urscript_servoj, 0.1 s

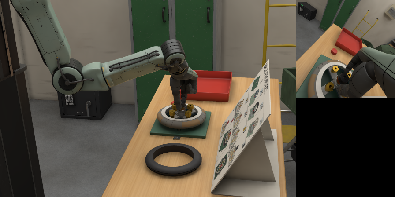R joints -32 9 96 32 -86 -58, 431 355 92, 0 0 -100, -6 100 0, 23, tips 18 27 148, 20 83 150, 8 53 78, -13 50 72. Torso joints 828. Camera 1049 -1080 804, -43 81 -41, 89 45 -5
servoj([-0.5534, 0.1640, 1.6761, 0.5592, -1.5036, -1.0150])
rq_move(205)
set_thumb([0.018, 0.027, 0.148])
set_index([0.020, 0.083, 0.150])
set_middle([0.008, 0.053, 0.078])
set_ring([-0.013, 0.050, 0.072])
set_torso([0.828])

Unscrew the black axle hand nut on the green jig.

servoj([-0.5501, 0.1725, 1.6675, 0.5592, -1.5049, -1.0172])
rq_move(206)
set_thumb([0.019, 0.027, 0.148])
set_index([0.019, 0.085, 0.149])
set_middle([0.008, 0.052, 0.088])
set_ring([-0.013, 0.049, 0.079])
